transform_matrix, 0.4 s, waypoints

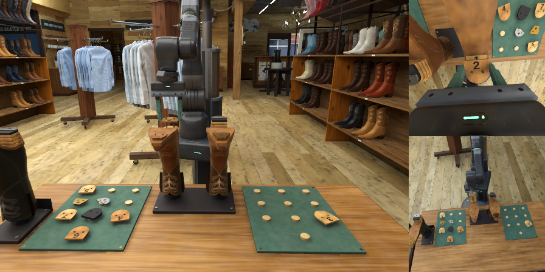R 428 46 1009, 1 0 -100, 28 -96 0, 57. Base. Camera 1266 435 1209, -92 -29 -28, -30 95 -1
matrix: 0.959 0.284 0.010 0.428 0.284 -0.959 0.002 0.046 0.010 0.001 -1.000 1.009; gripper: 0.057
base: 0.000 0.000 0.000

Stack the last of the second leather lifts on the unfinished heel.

matrix: 0.959 0.284 0.010 0.428 0.284 -0.959 0.002 0.046 0.010 0.001 -1.000 0.980; gripper: 0.072
